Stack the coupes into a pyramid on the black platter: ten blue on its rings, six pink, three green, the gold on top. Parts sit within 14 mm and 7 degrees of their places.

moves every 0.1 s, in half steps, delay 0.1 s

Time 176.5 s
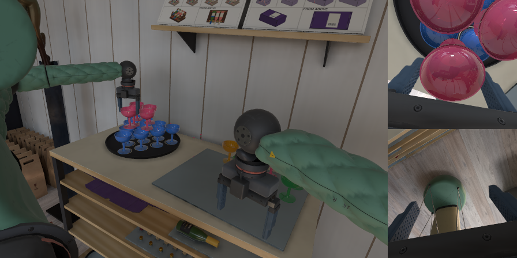C521 R534597357500600500572500431110e603560253 L423601548500600500596500471087e318554478

hold
L501508497
L502518499
L503522501
L503518501
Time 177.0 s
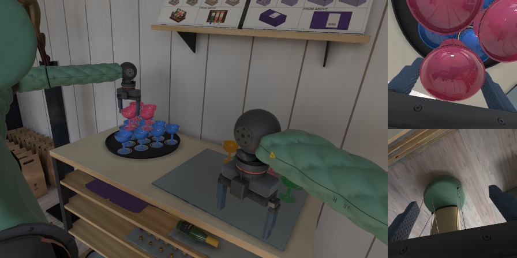C521 R534597357500600500572500431110e603560253 L424604549500600500596500471087e318555478

L501514497
L500508496
hold
hold
hold
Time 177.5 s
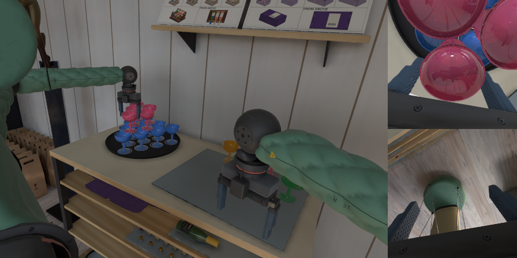C521 R534597356500600500572500431110e603560252 L424607549500600501596500471087e318555478

L499498498500500500521
hold
hold
L501494497
L501490497
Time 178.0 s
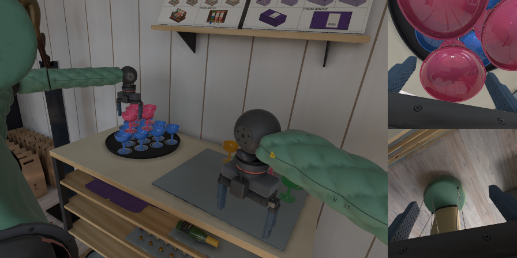C521 R534597357500600500572500431110e603560253 L424607549500600500596500471108e318556478

L500472496
L502450495
L516432491e529472511
L535426485500502500500
L564450476500506500500
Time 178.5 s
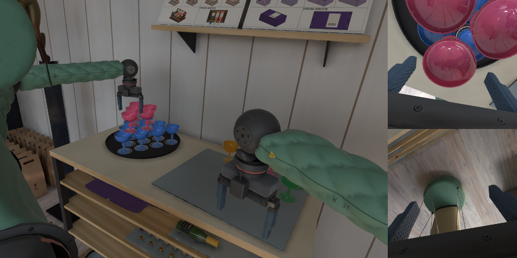C521 R534597356500600500572500430110e603560252 L429593547500600501596500470108e321551479

L589486467500508500500
L603508464500510500500
L607514462500512500500e585480531
L604516461500512500500e589480529
L606514460500512500500e592480527
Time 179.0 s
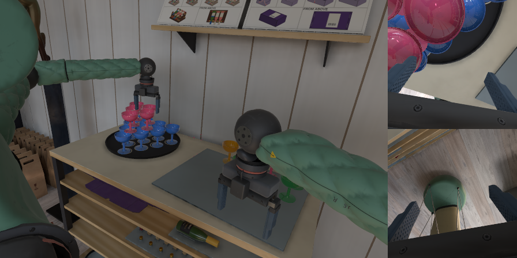C521 R534597357500600500572500431110e603560253 L456596539500600500592500461108e338546486

L606514460500514500500e596486525
L604514461500514500500e597490522
L607514462500514500500e603494521
L605514463501514497500e601496517
L606514460501516497500e603496514
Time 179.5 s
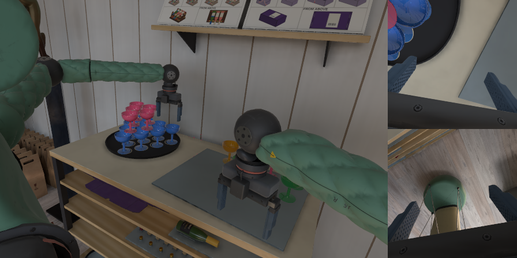C521 R534597357500600500572500431110e603560253 L482601530500600500587500451108e361543491

L606514460500516500500e609500511
L604514461500516500500e611500507
L607516462500516500500e614504503
L602516465502514499500e612506500
L605516463502516499500e616508495
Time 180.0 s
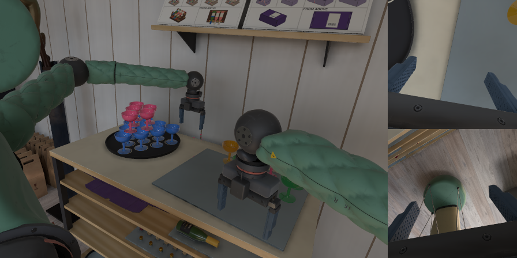C521 R535597356500600500572500431110e603560253 L510606521500600500579500439108e386542493

L605514463499516498500e619512492
L604514461499516498500e619516487
L607514462500516500500e622516481
L605514463502516499500e623524478
L603516464502516499500e620524473
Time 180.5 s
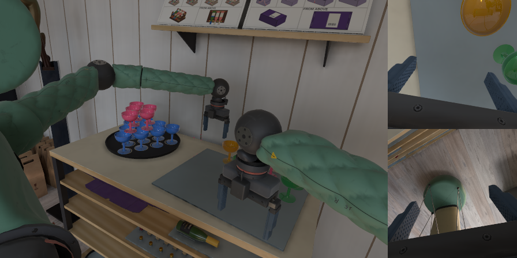C521 R535597356500600500572500431110e603560253 L539610512499600500569500428108e414544489

L602518465502514499500e619526467
L601514463499514498500e620526461
L604516461499514498500e625532454
L602514465502512499500e624534448
L603516464502512499500e628536438
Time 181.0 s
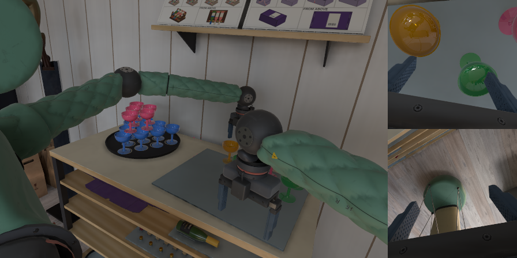C521 R535597356500600500572500430110e603560253 L567615503499600500559500419108e442548480

L602516465502512499500e626540430
L602514465501512497500e630544421
L598516466501512497500e630548412
L590512469502510499500e628548402
L568510474e612546409
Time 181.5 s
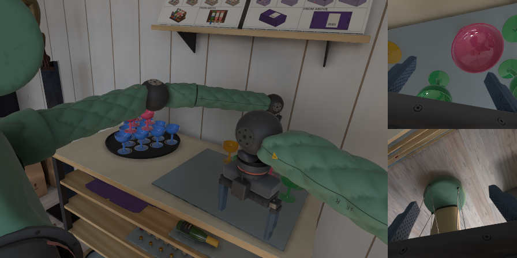C521 R535597356500600500572500430110e603560253 L594620494500600500550500414108e470555462

L543506483500504500500e585538421
Re501508502 L517500493e554528445
L501498497
hold
hold
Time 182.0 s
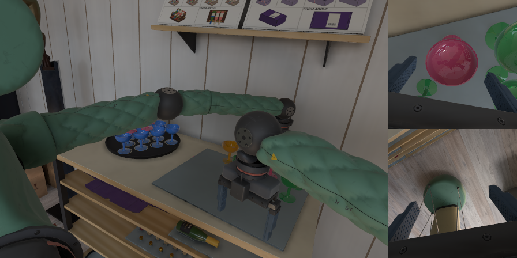C521 R535597356500600500572500431110e603560254 L600621492499600499549500413108e478558455

L496512497502500499496
L495526498
L493534499502500499496
L494536501
L496528500499498498496
